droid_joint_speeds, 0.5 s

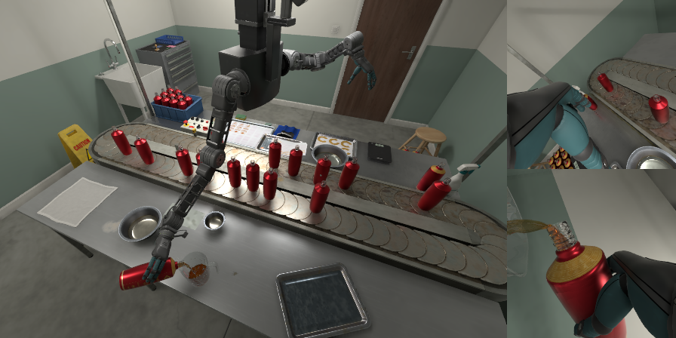R joints 3 23 81 45 -54 29 13, 207 -904 943, 9 -84 -53, 75 -29 60, 70, tips 15 4 124, 22 88 126, 4 91 125, -12 89 121. L joints 3 72 25 131 72 -92 32, 427 387 1349, 0 0 -100, -100 0 0, 96, tips 15 12 123, 21 -106 124, 4 -106 125, -13 -107 122. Torso joints 564. Base. Camera 733 -874 1837, -47 54 -70, 76 65 -1

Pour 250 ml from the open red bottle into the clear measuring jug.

[0.00, 0.00, 0.00, 0.00, 0.00, 0.00, 0.00, 0.42, 0.003, 0.000, 0.002, 0.000, 0.000, 0.000, 0.000, 0.000, 0.000, 0.000, 0.000, 0.000, 0.00, 0.00, 0.00, 0.00, 0.00, 0.00, 0.00, 0.00, 0.000, 0.000, 0.000, 0.000, 0.000, 0.000, 0.000, 0.000, 0.000, 0.000, 0.000, 0.000, 0.000, 0.000, 0.000, 0.000]
